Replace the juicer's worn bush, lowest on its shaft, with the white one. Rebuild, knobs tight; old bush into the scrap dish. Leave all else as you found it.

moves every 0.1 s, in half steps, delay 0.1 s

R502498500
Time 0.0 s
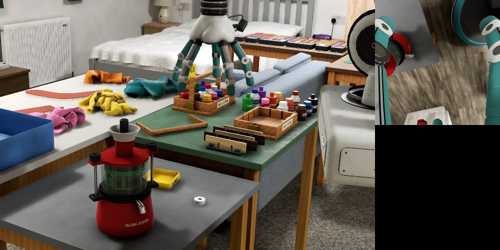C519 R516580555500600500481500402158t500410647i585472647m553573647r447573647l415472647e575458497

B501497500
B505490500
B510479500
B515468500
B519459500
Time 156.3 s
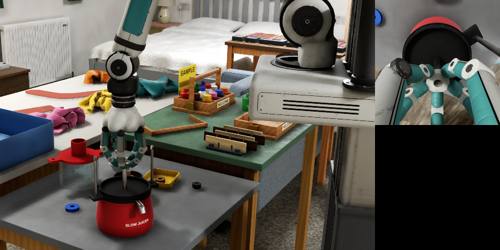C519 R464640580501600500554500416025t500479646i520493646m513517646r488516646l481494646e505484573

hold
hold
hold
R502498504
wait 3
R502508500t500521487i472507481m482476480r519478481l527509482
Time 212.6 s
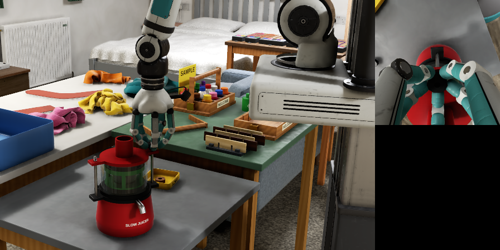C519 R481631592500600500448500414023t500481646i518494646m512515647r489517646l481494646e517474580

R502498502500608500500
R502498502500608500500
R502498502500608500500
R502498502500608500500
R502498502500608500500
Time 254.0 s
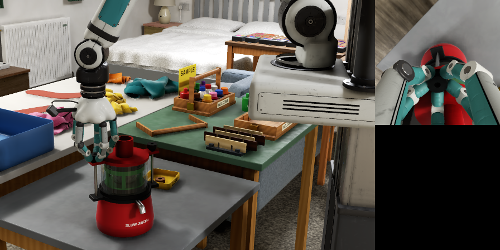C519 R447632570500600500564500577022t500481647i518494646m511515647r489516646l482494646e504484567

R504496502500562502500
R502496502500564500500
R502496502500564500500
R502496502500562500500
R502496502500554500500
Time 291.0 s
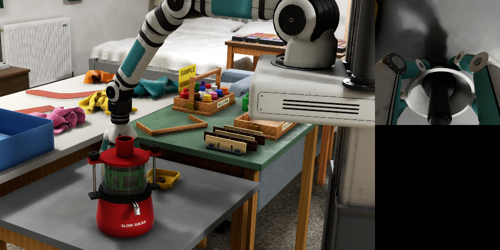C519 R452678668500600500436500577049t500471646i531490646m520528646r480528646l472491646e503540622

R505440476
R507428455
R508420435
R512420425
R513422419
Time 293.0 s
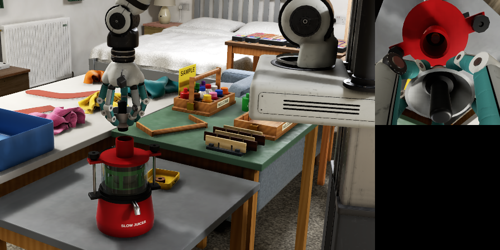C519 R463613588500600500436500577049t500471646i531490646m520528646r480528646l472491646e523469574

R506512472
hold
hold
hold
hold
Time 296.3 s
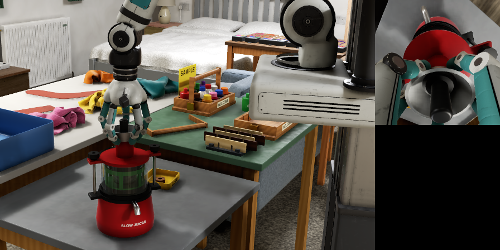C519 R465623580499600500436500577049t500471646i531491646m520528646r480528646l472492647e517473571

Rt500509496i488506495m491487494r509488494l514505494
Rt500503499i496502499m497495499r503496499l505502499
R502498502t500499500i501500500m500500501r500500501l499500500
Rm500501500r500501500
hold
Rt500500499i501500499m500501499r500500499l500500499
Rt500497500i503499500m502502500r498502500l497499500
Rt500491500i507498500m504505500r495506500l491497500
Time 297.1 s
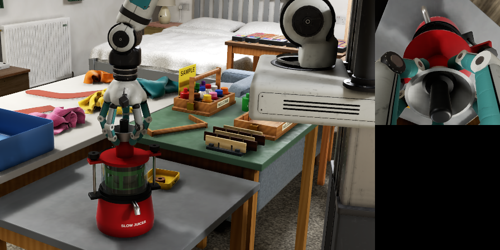C519 R465623580499600500436500577054t500469646i533490646m521530647r479530646l470491647e517473571

Rt500488500i510497501m506507500r494508500l488496500
R504496500t500488500i511496501m506509500r493509500l489496500
R504482500t500489500i511496500m506509500r493509500l490496500
R502466502t500490500i511496500m507509500r493509500l490496500
R502448502t500492500m505507500l492497500
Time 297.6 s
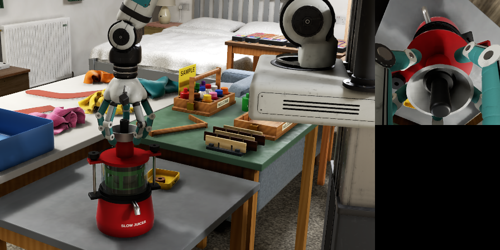C519 R465621580499600500436500577083t500452647i547485647m529541647r470541647l455486647e518472571

R504434502i504499500m503503500
R510420499i501500500m500501500r499500500
R520412499i499500500m499499500r501499500
R542418494
R564432490r501499500
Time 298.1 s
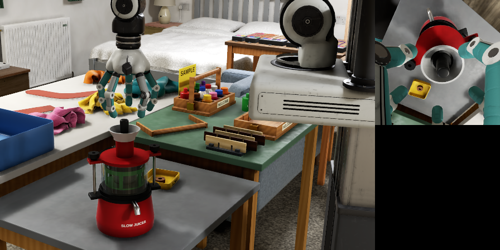C519 R467602579499600500436499577094t500446647i552483647m532545647r467545647l449483647e533464569

R578450490
R578464490
R564478490
R546486493
R524494497
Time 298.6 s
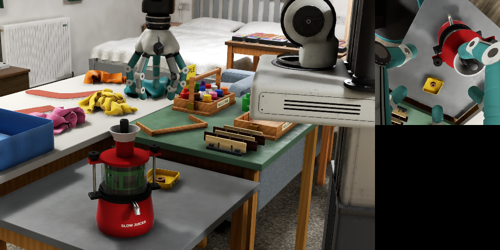C519 R485591576499600500436499577093t500446647i552483647m532545647r468545647l449483647e556457565

hold
hold
hold
R502498502
hold
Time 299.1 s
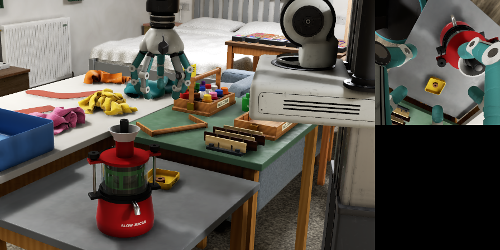C519 R487591576499600500436500577093t500446647i552483647m532545647r468545647l449483647e559456564

hold
hold
hold
hold
hold
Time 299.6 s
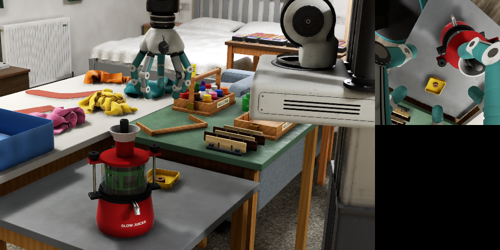C519 R487591576499600500436500577093t500446647i552483647m532545647r468545647l449483647e559456564

hold
hold
hold
hold
hold
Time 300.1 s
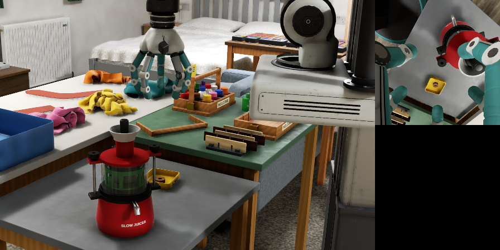C519 R487591576499600500436500577093t500446647i552483647m532545647r468545647l449483647e559456564

done
